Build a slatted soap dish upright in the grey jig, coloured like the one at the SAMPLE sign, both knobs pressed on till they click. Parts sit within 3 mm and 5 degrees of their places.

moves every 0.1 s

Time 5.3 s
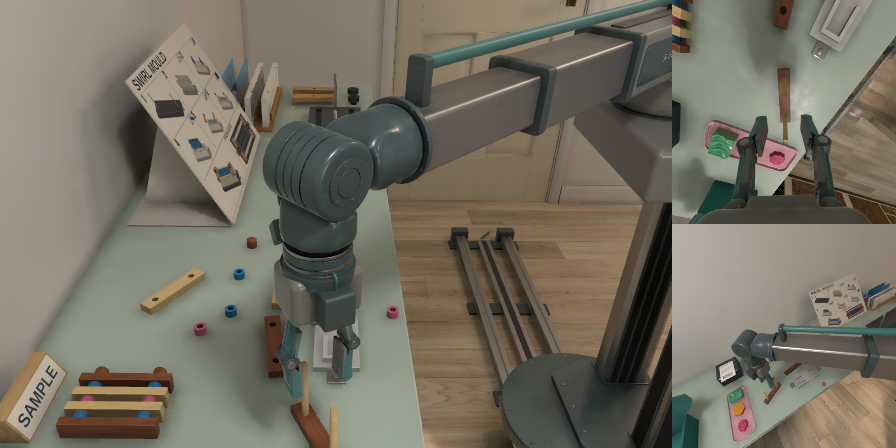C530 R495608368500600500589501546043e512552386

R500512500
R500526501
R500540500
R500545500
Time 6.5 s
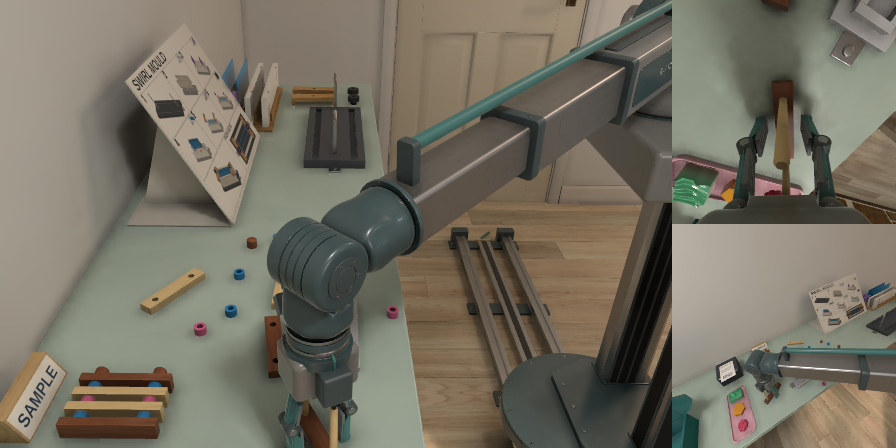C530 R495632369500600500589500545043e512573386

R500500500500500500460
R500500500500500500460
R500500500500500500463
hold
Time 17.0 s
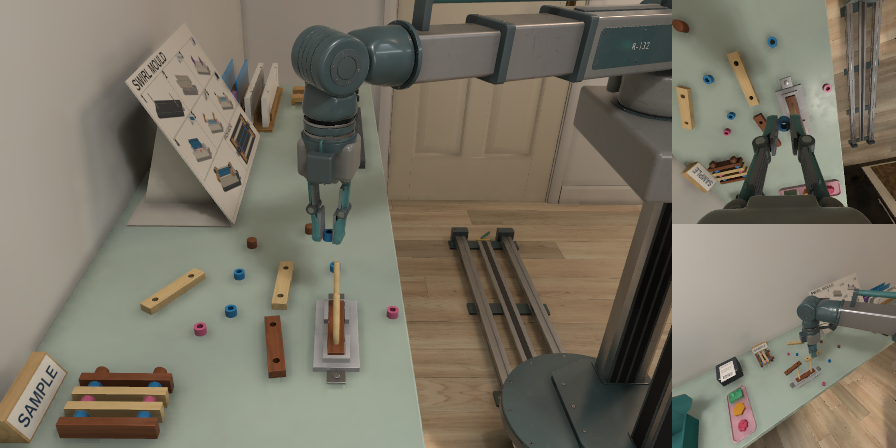C530 R497601427500600500597500474015e518546442

R511500476
hold
hold
hold
hold
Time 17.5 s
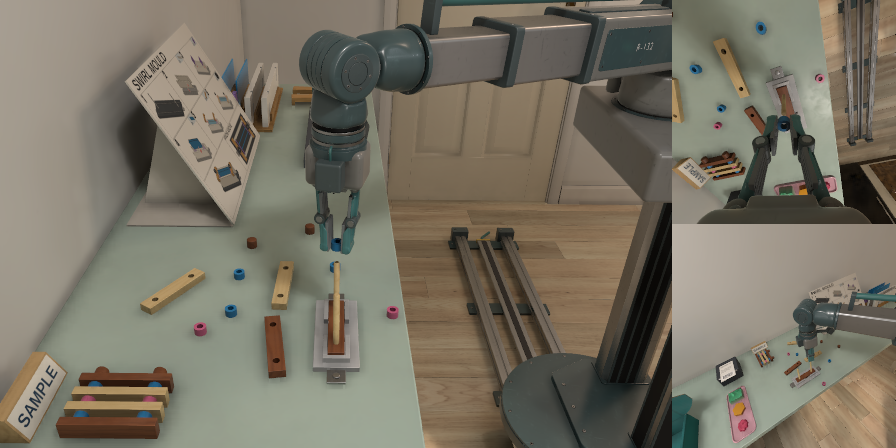C530 R499601423500600500597500474015e520546437

R500507500
R500514499
R500517499
R500515499
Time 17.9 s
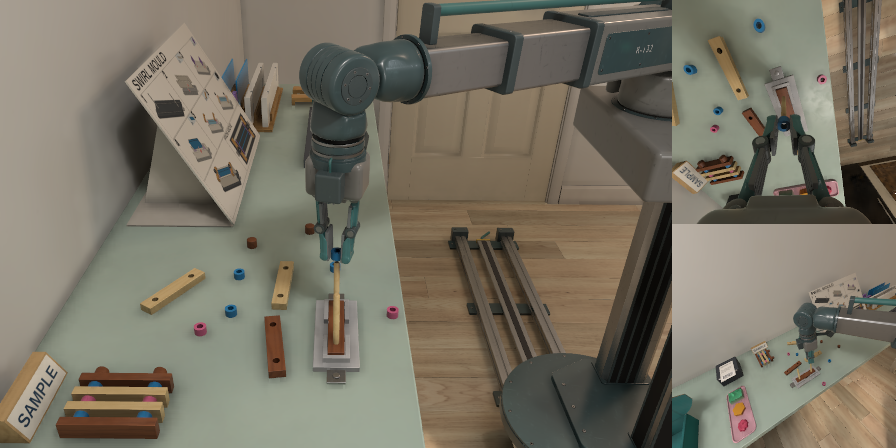C530 R499606423500600500597500474015e520549437

R500513500
R500514500
R500523500
R500532500
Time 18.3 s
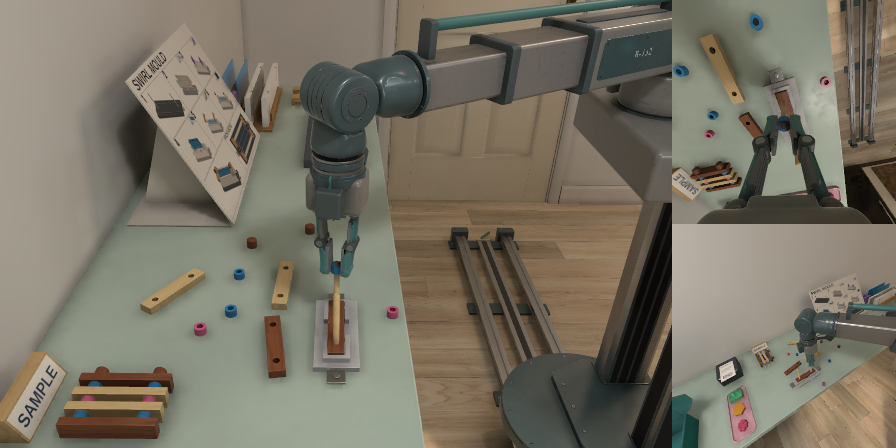C530 R499610423500600500597500474015e520554437

R500539500
R499539500
R500533500
R500523500
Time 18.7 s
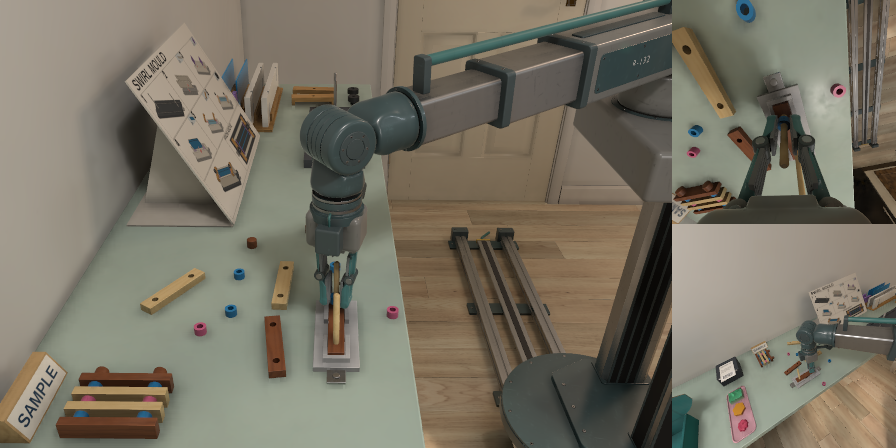C530 R499624423500600500597500474015e520565437

R500513500
hold
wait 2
R500501500500500500522
hold
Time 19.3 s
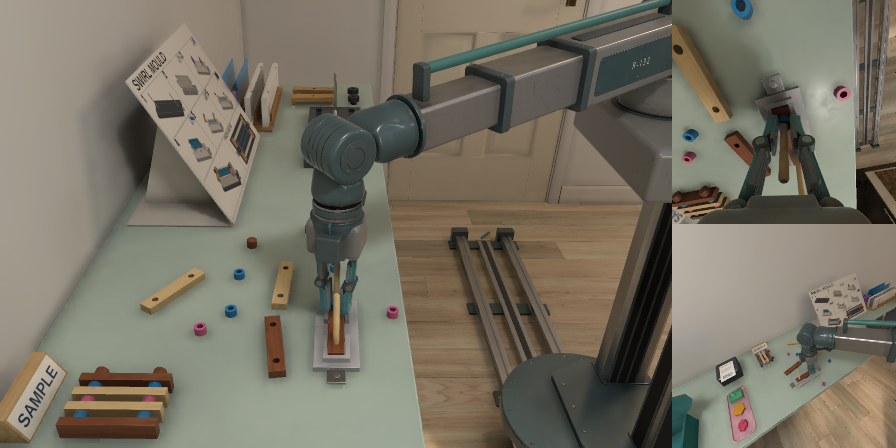C530 R499626423500600500597500474015e520568437

hold
hold
hold
hold
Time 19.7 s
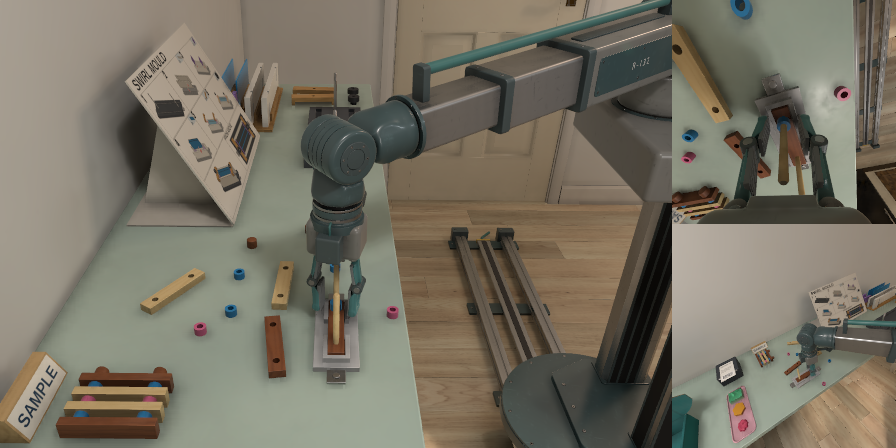C530 R499627423500600500597500474038e520568437

R500492501
R500477500
R500459500
R500444500
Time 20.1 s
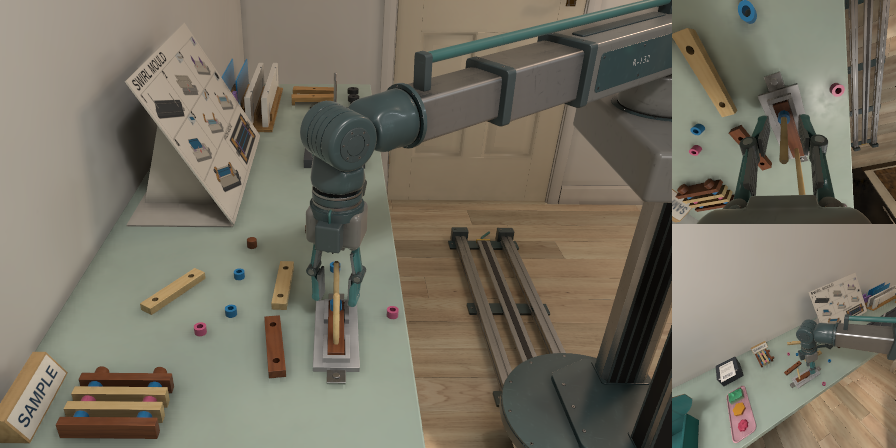C530 R499620423500600500597500474038e520562437

R491443507
R475454517
R459473528
R448492535
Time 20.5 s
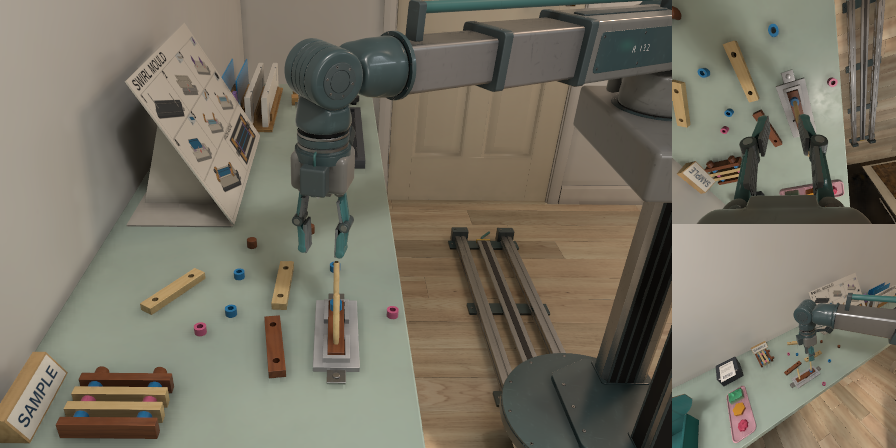C530 R492604427500600500597500474038e514548441

R446510538
R448526536
R451538534
R455545531
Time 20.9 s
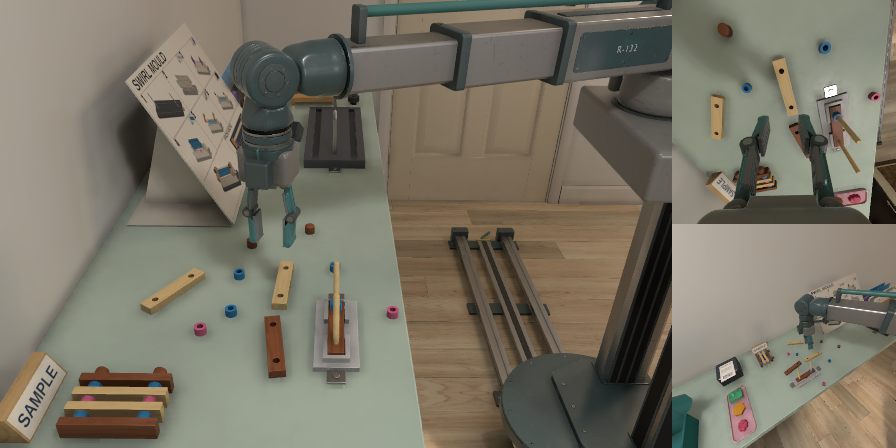C530 R474610439500600499597500474038e496554451

R461545527
R468538522
R478526515
R488514508
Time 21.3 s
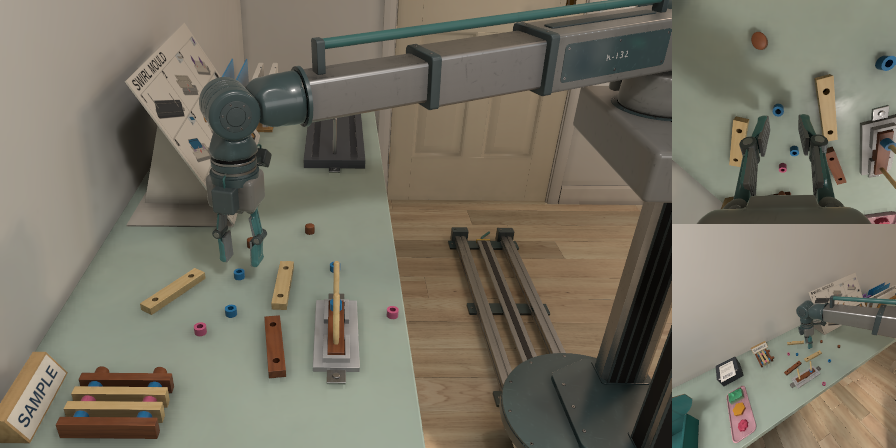C530 R462624447500600500597500474038e485566457

hold
hold
hold
R501507500
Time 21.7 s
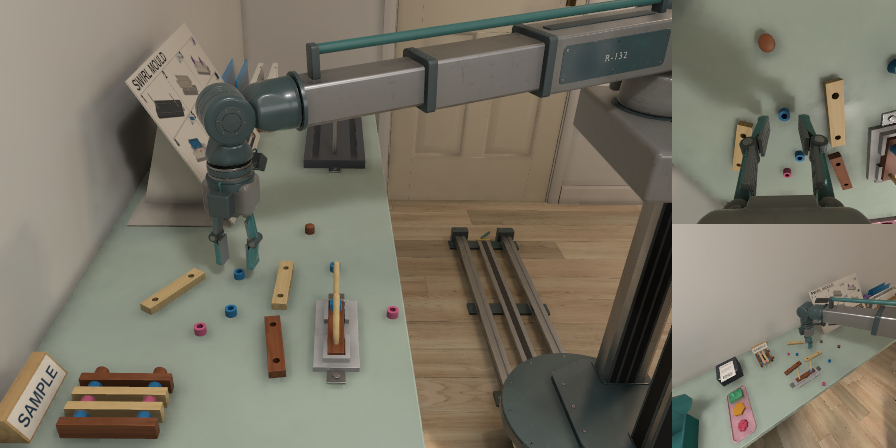C530 R461625448500600500597500474038e484567458

R501513500
R501517500
R500516500
R500511500
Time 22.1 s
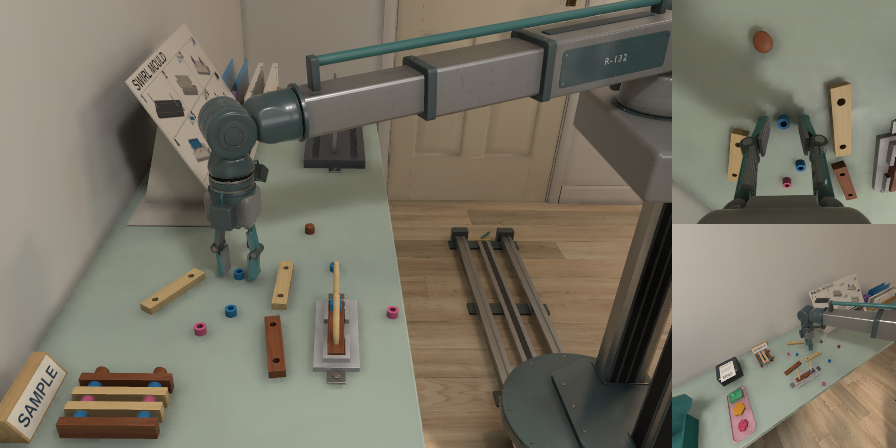C530 R461630448500600500597500474038e484571458

hold
hold
R500500500500500500463
hold
hold
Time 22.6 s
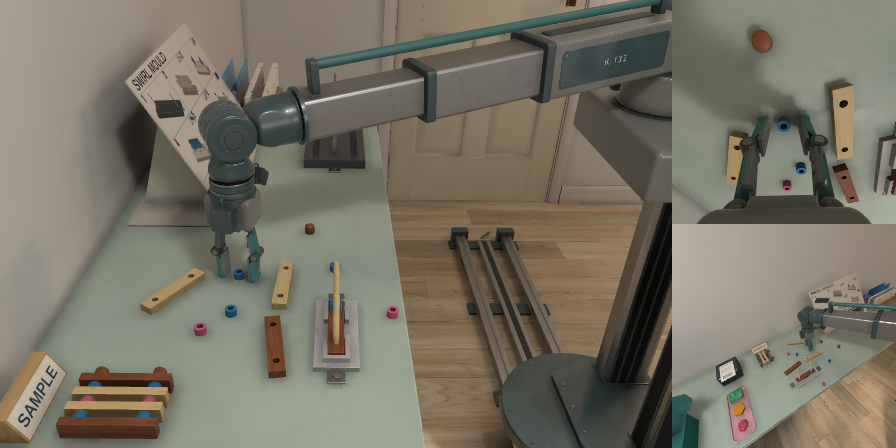C530 R461631448500600500597500474035e484572458

hold
hold
hold
hold
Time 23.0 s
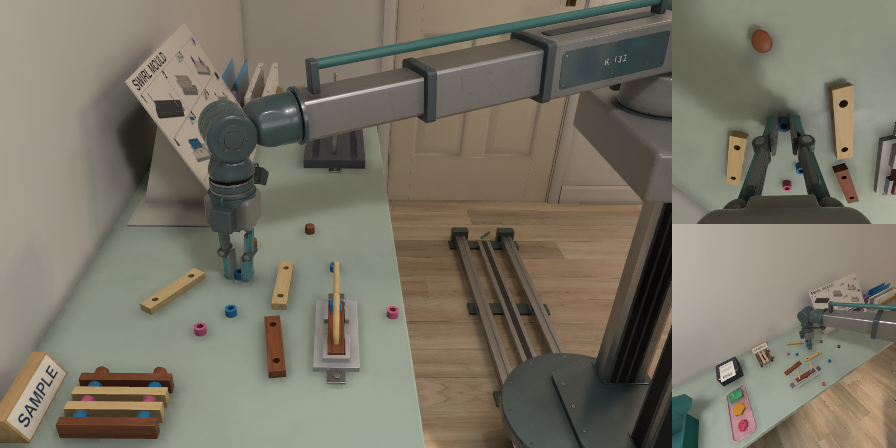C530 R461631448500600500597500474015e484572458

hold
R500498500
R502486498
R505472494
R514460484
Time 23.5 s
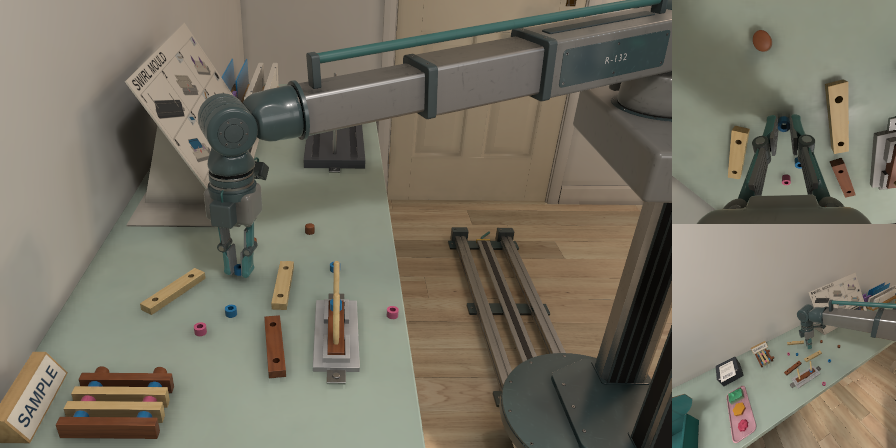C530 R462627447500600500597500474015e485569457

R522454475
R528451467
R531452464
R534458461
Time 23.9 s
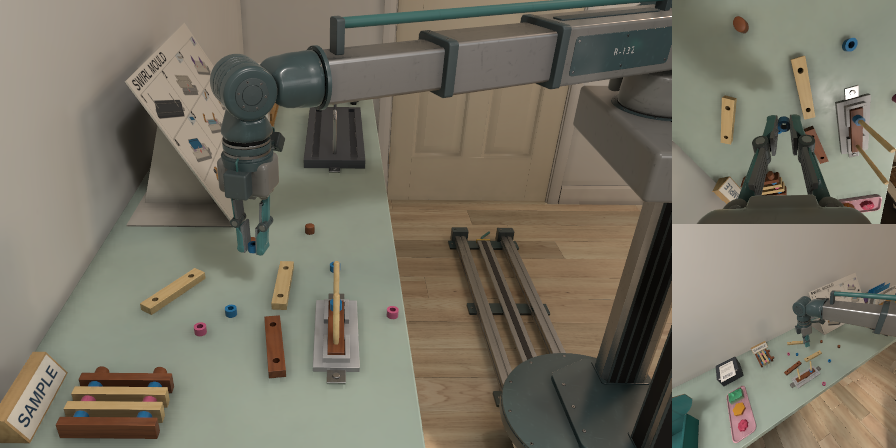C530 R471611438500600500597500474015e493554449

R537466457
R541479453
R543488450
R544496449
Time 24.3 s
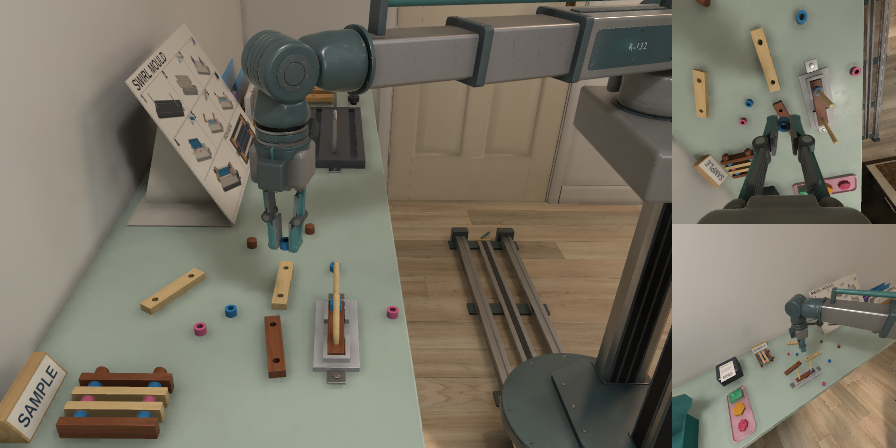C530 R484602422500600500597500474015e505546435

R543499450
R537500458
R528500467
R516500481
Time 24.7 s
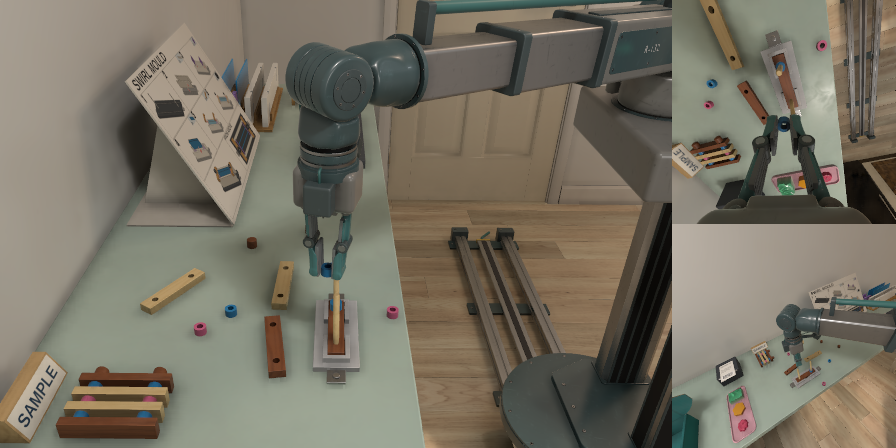C530 R497601407500600500597500474015e517546423

R508500491
hold
hold
hold
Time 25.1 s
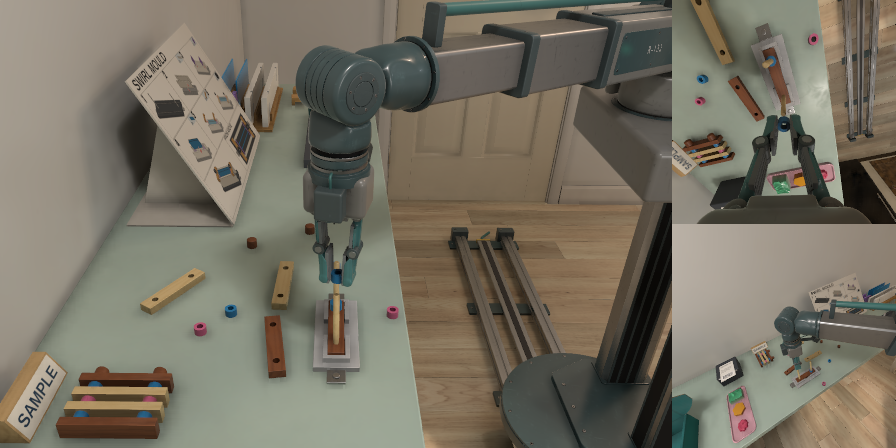C530 R500601405500600500597500474015e519546421

R499505499
R499509499
R499512499
R499512499
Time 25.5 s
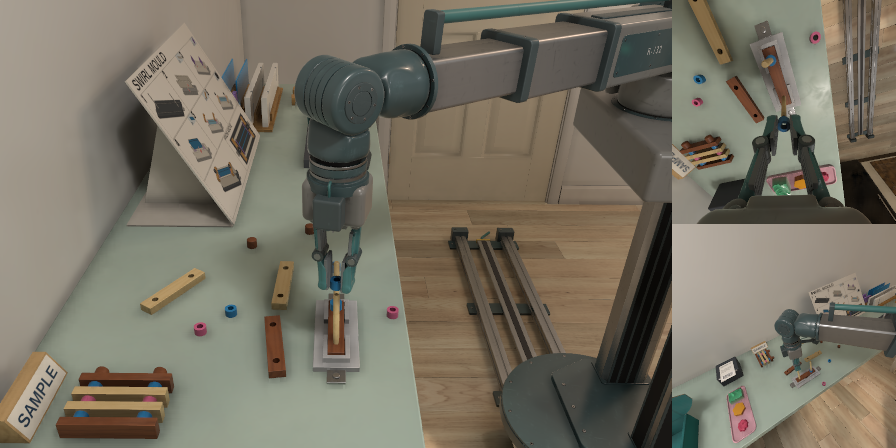C530 R499604405500600500597500474015e519548421

R499510500
R500509500
R500509500
R500511500
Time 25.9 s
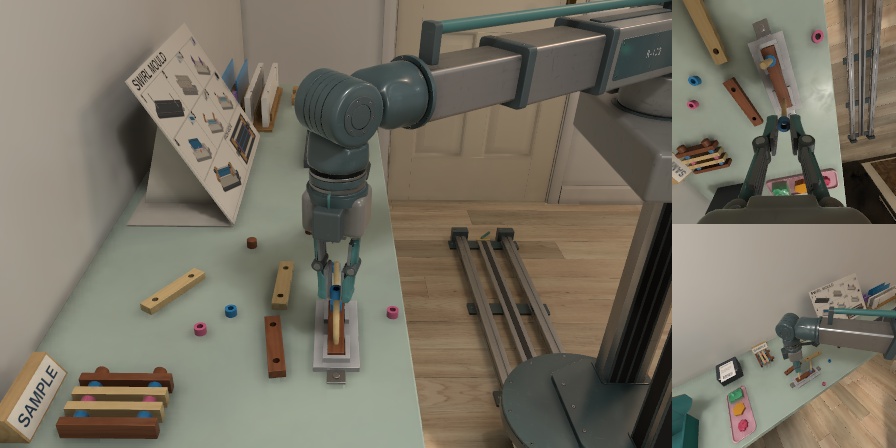C530 R499608405500600500597500474015e519551420

R500520500
R500531500
R500539500
R500541500
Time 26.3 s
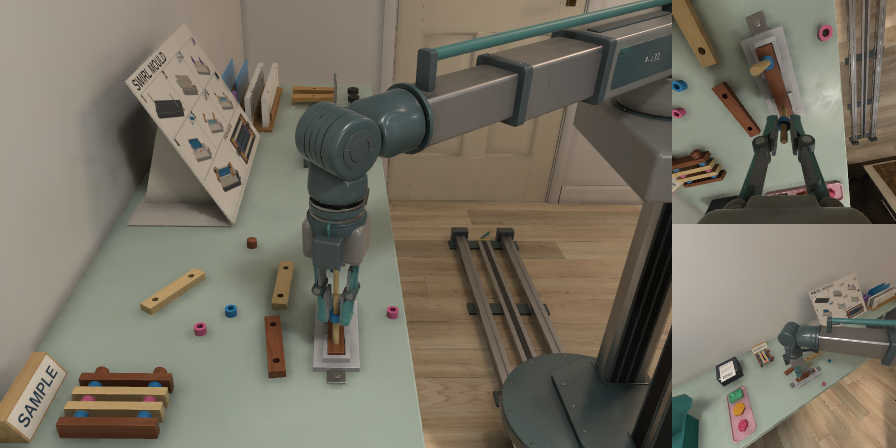C530 R499618405500600500597500474015e519559420

R500535500
R500525500
R500514500
hold
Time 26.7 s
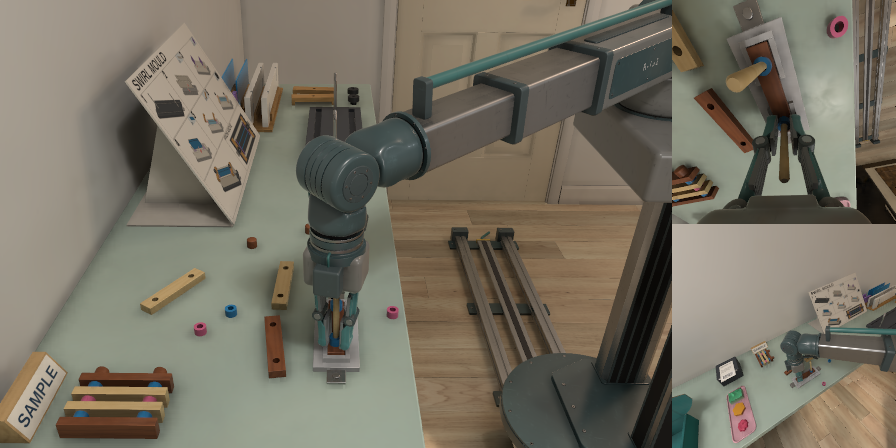C530 R499626405500600500597500474015e519568420

hold
R500501500500500500522
hold
hold
R500501500
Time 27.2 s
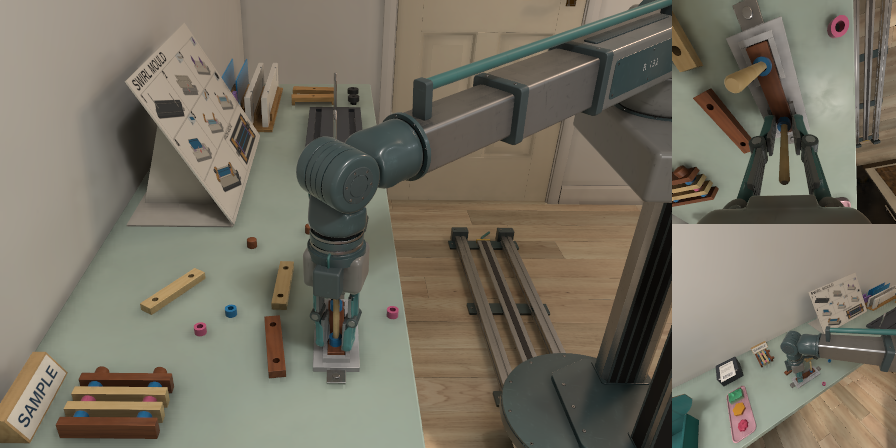C530 R499626405500600500597500474027e519568420

hold
hold
R500497500
R500485500500501500500
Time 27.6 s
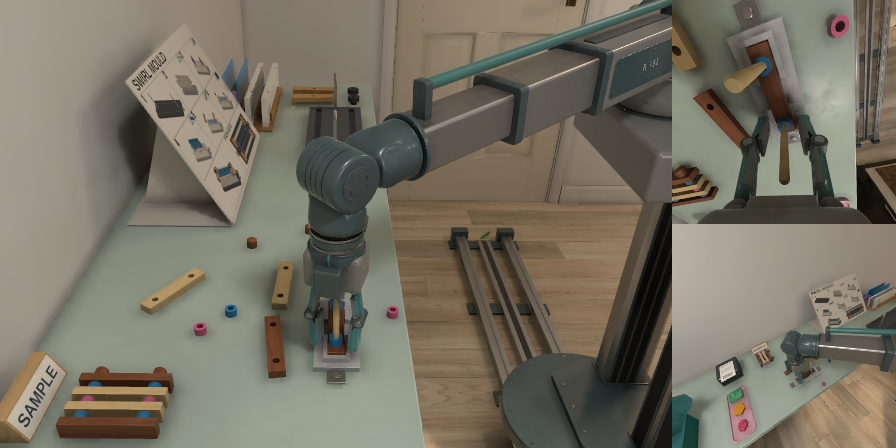C530 R499626405500600500597500474038e519568420

R500470500500502500500
R500452500500504500500
R497442502500505500505
R483447509500506500500
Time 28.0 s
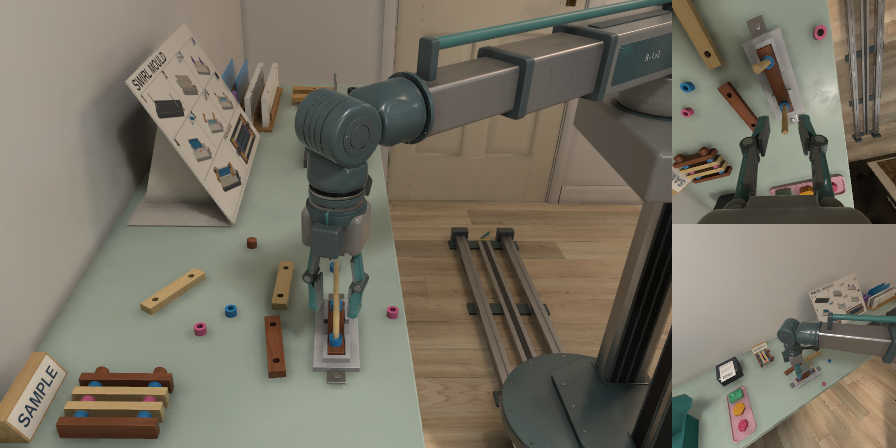C530 R499610405500600500595500470038e519556421

R467461518500507500500
R451478527500507500500
R443490531500507500500
R439497534501507500500
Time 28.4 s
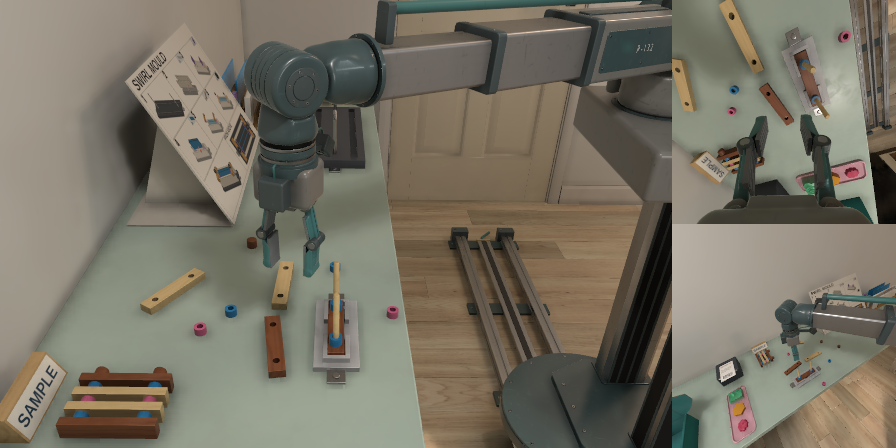C530 R482602414500600500593500462043e506547427

R438501534501507500500
R438505534500507500500
R439511533500506500500
R443522531500506500500
